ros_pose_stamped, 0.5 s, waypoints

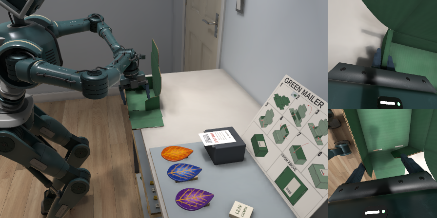R 469 -134 852, 14 1 -99, 99 5 14, 100. L 544 97 805, 54 -3 -84, -4 -100 1, 9. Base. Camera 329 -1344 1479, 19 85 -49, 98 -22 0
right_pose: {position: {x: 0.4692, y: -0.1336, z: 0.8515}, orientation: {x: 0.688, y: 0.722, z: 0.051, w: 0.046}}
right_gripper: {position: 0.0999}
left_pose: {position: {x: 0.5436, y: 0.0968, z: 0.8054}, orientation: {x: 0.959, y: -0.017, z: 0.282, w: 0.008}}
left_gripper: {position: 0.0095}
base: {forward: 0.0000, left: 0.0000, turn_left: 0.000}

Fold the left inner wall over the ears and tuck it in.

right_pose: {position: {x: 0.4716, y: -0.1333, z: 0.8481}, orientation: {x: 0.689, y: 0.722, z: 0.045, w: 0.041}}
right_gripper: {position: 0.0997}
left_pose: {position: {x: 0.5458, y: 0.1032, z: 0.7743}, orientation: {x: 0.958, y: -0.011, z: 0.288, w: 0.001}}
left_gripper: {position: 0.0072}
base: {forward: 0.0001, left: 0.0001, turn_left: 0.000}
